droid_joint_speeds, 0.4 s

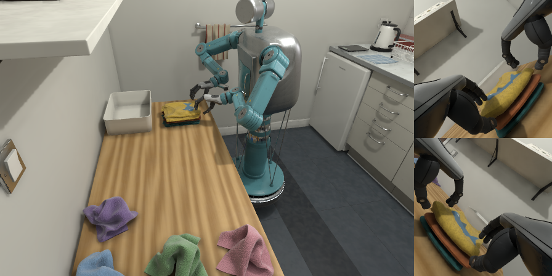R joints 75 37 -122 136 -29 -90 105, 407 -76 84, 54 16 -83, 79 24 56, 40, tips 15 19 124, 21 74 125, 4 74 126. L joints 50 38 -97 135 -35 -86 87, 402 67 83, 55 -13 -83, -80 19 -56, 39, tips 15 -20 124, 21 -74 125, 4 -74 125. Torso joints 276. Base. Camera 613 1351 772, -16 -81 -56, -98 19 0

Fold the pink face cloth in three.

[0.32, 0.04, 0.42, 0.16, 1.14, 0.09, -0.23, 0.58, 0.000, 0.000, 0.000, 0.000, 0.000, 0.000, 0.000, 0.000, 0.000, 0.28, -0.08, 0.41, 0.17, 1.10, -0.28, -0.27, 0.59, 0.000, 0.000, 0.000, 0.000, 0.000, 0.000, 0.000, 0.000, 0.000, 0.004, 0.000, 0.000, 0.000]
